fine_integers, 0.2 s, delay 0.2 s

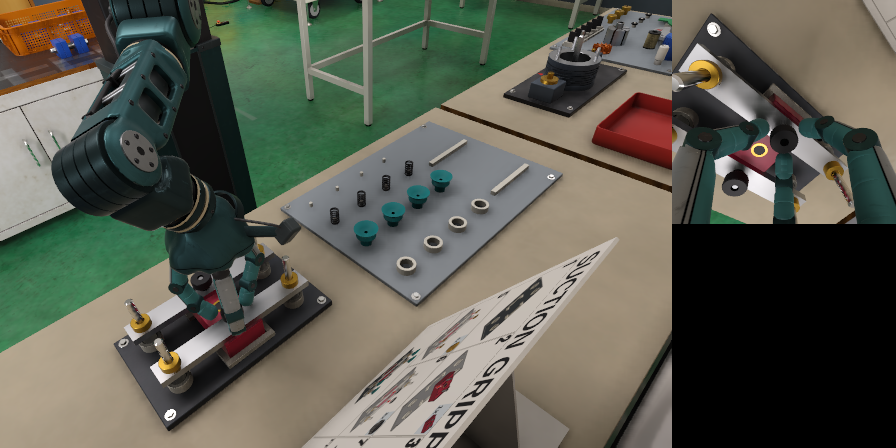R 448 -280 923, 9 -7 -99, 14 -99 8, 35, tips 0 -26 153, 22 13 153, -22 13 152. Base. Camera 791 -424 1350, -53 53 -66, 74 67 -6
44761,-28036,92281,30586,2176,1255,3477,0,-2551,15252,2235,1291,15276,-2229,1287,15232,0,0,0

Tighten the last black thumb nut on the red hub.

44828,-27922,92316,26437,15040,677,3469,0,-2474,15250,2249,1241,15281,-2139,1262,15227,-6,0,0
